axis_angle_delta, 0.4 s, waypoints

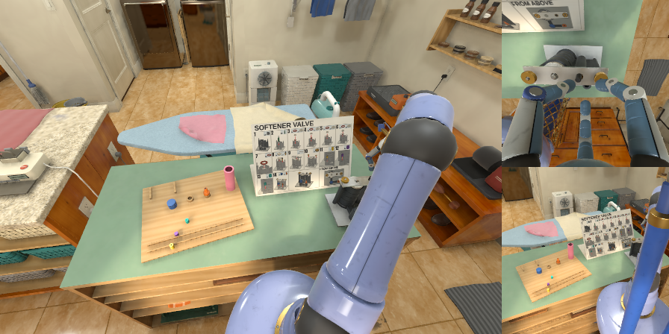R 474 -377 200, -1 0 -100, -51 -86 0, 36, tips 0 -26 147, 23 13 146, -22 13 147. Base. Camera 20 140 751, 69 -9 -72, -13 -99 0

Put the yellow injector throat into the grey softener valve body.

position: -1.7 14.4 -1.0; rotation: 0.05 0.00 1.00 10.4; gripper: 3.6; thumb: 0.0 0.0 0.0; index: 0.0 0.1 0.0; middle: 0.0 0.0 0.0
